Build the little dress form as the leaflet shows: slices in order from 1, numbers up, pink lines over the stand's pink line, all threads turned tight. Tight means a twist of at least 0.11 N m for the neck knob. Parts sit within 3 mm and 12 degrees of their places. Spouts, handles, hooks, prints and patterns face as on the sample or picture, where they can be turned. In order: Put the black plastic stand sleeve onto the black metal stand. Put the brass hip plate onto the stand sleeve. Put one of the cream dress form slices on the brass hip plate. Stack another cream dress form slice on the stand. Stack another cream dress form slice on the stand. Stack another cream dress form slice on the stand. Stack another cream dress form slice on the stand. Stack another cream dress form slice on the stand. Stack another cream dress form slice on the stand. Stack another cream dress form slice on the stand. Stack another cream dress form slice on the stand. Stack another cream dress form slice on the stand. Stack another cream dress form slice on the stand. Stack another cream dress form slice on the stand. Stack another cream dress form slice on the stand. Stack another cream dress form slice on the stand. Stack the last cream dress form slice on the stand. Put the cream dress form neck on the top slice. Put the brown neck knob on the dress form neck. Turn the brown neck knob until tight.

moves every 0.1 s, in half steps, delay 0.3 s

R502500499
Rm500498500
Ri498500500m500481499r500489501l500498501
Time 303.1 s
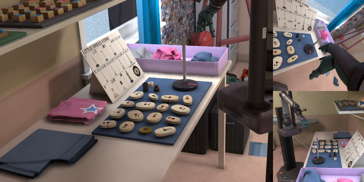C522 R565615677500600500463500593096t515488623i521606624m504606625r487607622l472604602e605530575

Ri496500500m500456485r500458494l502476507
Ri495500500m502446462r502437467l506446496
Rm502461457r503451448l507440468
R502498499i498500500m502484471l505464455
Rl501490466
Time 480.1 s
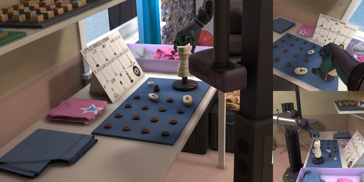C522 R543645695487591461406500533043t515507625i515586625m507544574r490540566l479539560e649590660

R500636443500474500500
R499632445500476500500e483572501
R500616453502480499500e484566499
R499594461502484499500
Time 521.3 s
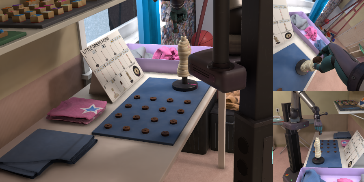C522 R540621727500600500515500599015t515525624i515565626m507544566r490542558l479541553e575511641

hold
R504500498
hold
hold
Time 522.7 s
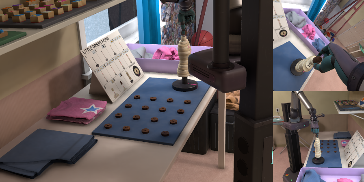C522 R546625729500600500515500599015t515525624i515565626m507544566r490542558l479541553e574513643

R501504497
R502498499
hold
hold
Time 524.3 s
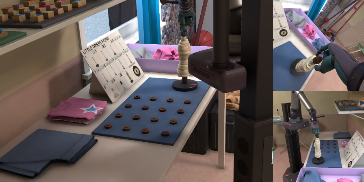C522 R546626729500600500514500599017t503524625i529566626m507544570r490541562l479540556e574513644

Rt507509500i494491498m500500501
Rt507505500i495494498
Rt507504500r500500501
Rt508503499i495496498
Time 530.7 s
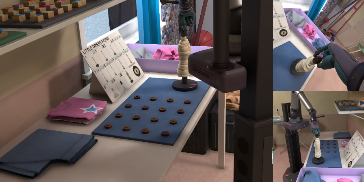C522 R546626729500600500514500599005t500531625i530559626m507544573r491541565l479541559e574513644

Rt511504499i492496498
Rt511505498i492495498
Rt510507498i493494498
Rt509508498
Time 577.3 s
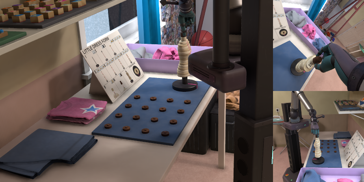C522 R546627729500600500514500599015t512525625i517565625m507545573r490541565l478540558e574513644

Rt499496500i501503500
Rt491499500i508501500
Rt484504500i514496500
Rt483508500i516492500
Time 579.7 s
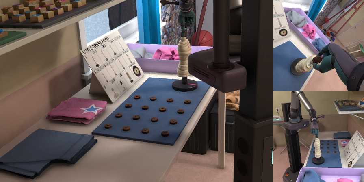C522 R546627729500600500514500599019t516523625i515568625m507545573r490541565l478540558e574513644

Ri500499500
Rt500501500i500501500
Rt499501500i500502500m499499501r500499501l500499501
hold
Rl501499501
R500500496
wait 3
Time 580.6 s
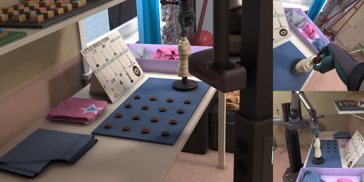C522 R546627729500600500514500599022t515521625i515572625m506544574r490540566l479539560e574513644

R503498496t500504500i500498500
Rt500506500i500495500
Rt500506500
Rt500506500i500495500
Rt500502499i500498499
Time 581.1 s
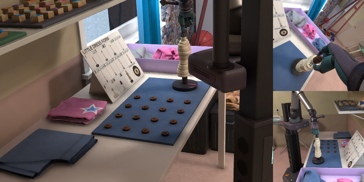C522 R546627728500600500514500599019t515523625i515571625m506544574r490540566l479539560e573513644

Rt501509497i501491497m500500498r500500499l500500499
Rt501517495i502483495m500500497r500500497l500500497
Rt502520494i503480494m500500497l501500497
Rm500500497r500500497
Rm500500497r500500497l501501497
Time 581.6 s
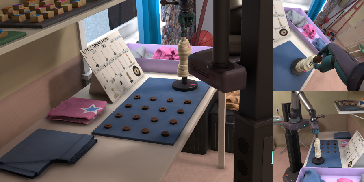C522 R546627728500600500514500599013t515528624i515568625m506544572r490540565l479539558e573513644

Rm500500497
Rm500500497r500500497l500500498
Rm500500497r500500497l500500498
hold
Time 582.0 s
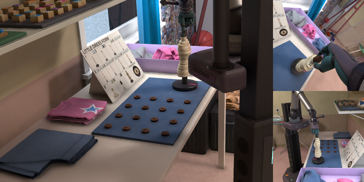C522 R546627728500600500515500599013t515528624i516567625m506544569r491540561l480540555e573513644

Rm500500497r499501498l500501498
hold
R502498499500504500500
R502498499500508500500m500501498r500501499l500501499
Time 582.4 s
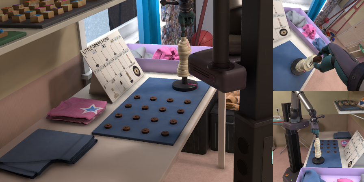C522 R546627728500600500515500599013t515528624i516567625m506544565r490540558l479540553e573513644

R499498498500512500500
R501498497500512500500
R501498497500512500500r500501499
R502498499500512500500
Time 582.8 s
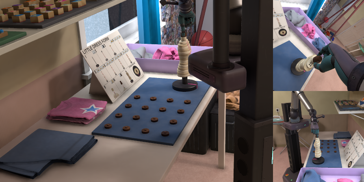C522 R546627728500600500518500598013t515528624i516567625m506545563r490541557l478541551e573513644

R502498499500512500500
R501498497500512500500
R501498497500512500500
R501498497500514500500
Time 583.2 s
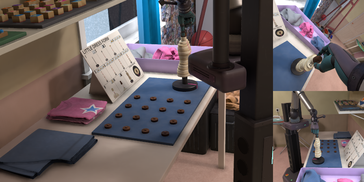C522 R546627728500600500524500597013t514528624i516567625m506545562r490542556l478541551e572514644

R502498499500514500500t505519494r500501500
R502498499500514500500
R502498499500512500500
R501498497500512500500
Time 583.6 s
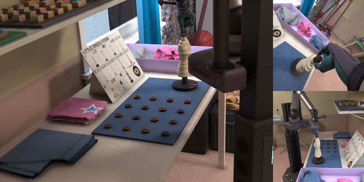C522 R546627728500600500531500595013t513528624i517567625m506545562r490542556l478541551e571514645

R501498497501512502500t507520494i501482495
R501498497500514500500
R504498498500514500500
R504498498500514500500
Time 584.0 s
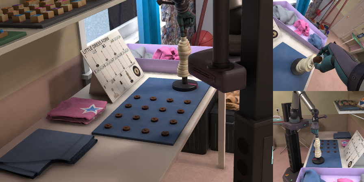C522 R546627728500600500537500593013t513528624i516567625m506545562r490543556l478541551e570514645

R504498498500514500500
R501498497500514500500
R501498497500512500500
R501498497500512500500t508520494
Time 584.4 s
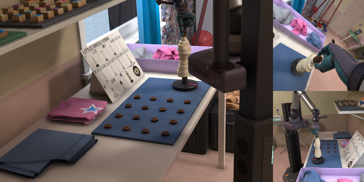C522 R546627728500600500544500590013t513528624i516567625m506545562r490543556l478541551e569515646

hold
hold
hold
Rt508518495i502484495
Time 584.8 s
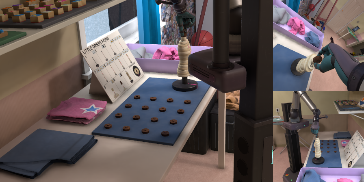C522 R546627728500600500549500587013t513528624i516567625m506545562r490543556l478541551e568515646

Rt503508498i500493498
Rt500499500i500501500
R502498499t500497500i500502500
Rt500495500i501504500
Rt500486500i500512500m500499504r500498502l500499502
Rt501484500i500516500m500499506r500499504l500498505
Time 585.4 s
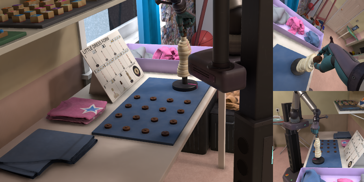C522 R546627728500600500550500587016t513526624i515569625m506545562r490543556l478541551e567515646

Ri499511500m500500506r500499503l500499504
Ri499504500m500500506r500499506
Rm500500505l500500502
Rm500499504r500499505
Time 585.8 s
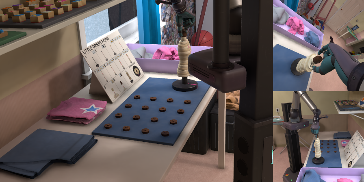C522 R546627728500600500550500586038t514511624i515584625m506544568r490541560l478540555e567515646

R504484498l500500502
R503464496
R499446494m500500501l501499502
R495436489
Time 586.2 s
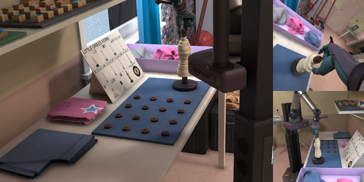C522 R546627728500600500550500586040t515509624i515584626m506543573r490540566l478540557e568515646

R483442468
R468454442l500500501
R454468416
R444478400
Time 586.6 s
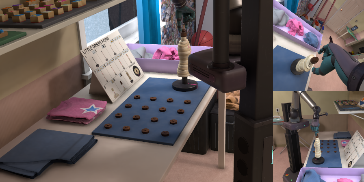C522 R545618727500600500550500586040t515509624i515584626m506543574r490540566l479539559e570512641

R449486407
R459492422
R473496448
R486498471498500501500
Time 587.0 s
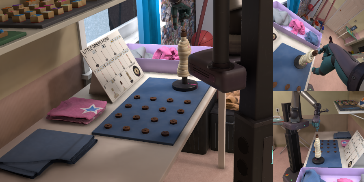C522 R537614713500600501550499586040t515509624i515584626m506543574r490540566l479539560e570508632

hold
hold
R504498498
hold
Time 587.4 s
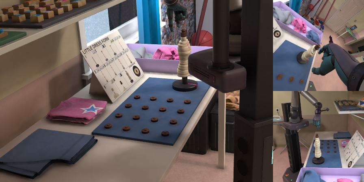C522 R534613706500600500550500586040t515509624i515584626m506543574r490540566l479539560e570507630

hold
hold
hold
hold
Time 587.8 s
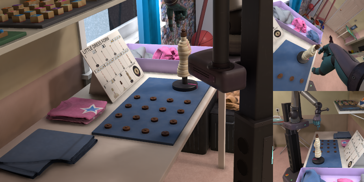C522 R534613706500600500550500586040t515509624i515584626m506543574r490540566l479539560e570507630

hold
hold
hold
hold
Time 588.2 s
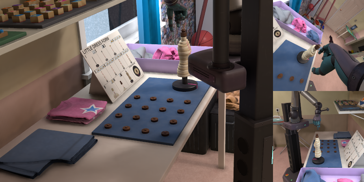C522 R534613706500600500550500586040t515509624i515584626m506543574r490540566l479539560e570507630

done
